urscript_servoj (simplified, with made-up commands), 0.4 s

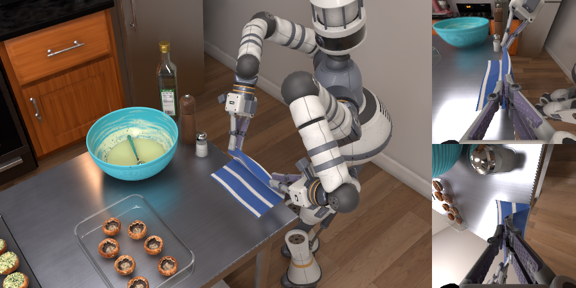R joints 129 -13 88 76 -68 -53 -50, 315 276 88, 10 59 -80, -60 -60 -52, 2. L joints 156 22 -92 117 56 -112 10, 190 411 87, 61 -61 -50, -71 -71 0, 1. Torso joints 430. Camera 260 1241 961, 8 -74 -67, -99 -11 0
right: servoj([2.2512, -0.2262, 1.5394, 1.3238, -1.1786, -0.9213, -0.8804])
right: rq_move(252)
left: servoj([2.7314, 0.3763, -1.5994, 2.0404, 0.9809, -1.9566, 0.1667])
left: rq_move(252)
set_torso([0.430])

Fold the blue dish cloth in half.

right: servoj([2.2852, -0.1634, 1.3959, 1.5377, -1.4472, -0.5998, -0.6699])
right: rq_move(255)
left: servoj([2.6860, 0.4448, -1.5024, 1.9643, 1.0764, -1.9130, 0.2162])
left: rq_move(255)
